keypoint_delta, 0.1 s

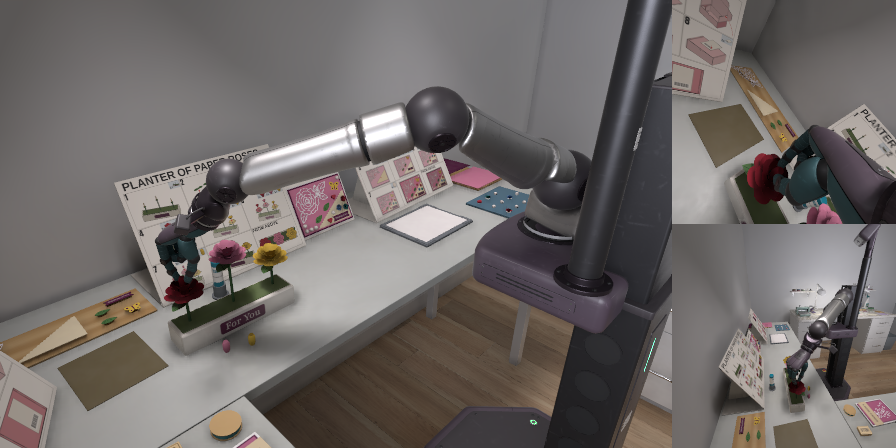R -305 487 780, -4 100 3, -95 -5 32, 2, tips 15 34 123, 16 58 125, 7 44 68, -9 41 60, -21 40 54. Base. Camera 645, -1 44 90, 100 2 0

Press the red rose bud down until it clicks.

R501510500498500501506500498t502507499i501492497m500500500r500500500l501500500 B500500500
